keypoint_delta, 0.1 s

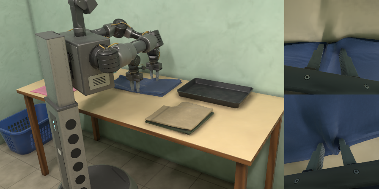R -93 781 1907, 0 100 1, 82 0 -58, 33. L 43 781 2098, 1 100 0, 82 0 -57, 35. Base. Camera 797, -2 39 92, 100 6 0

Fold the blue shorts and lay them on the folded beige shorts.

R501504501504501497496500502 L500505501495500503503500498 B500500500
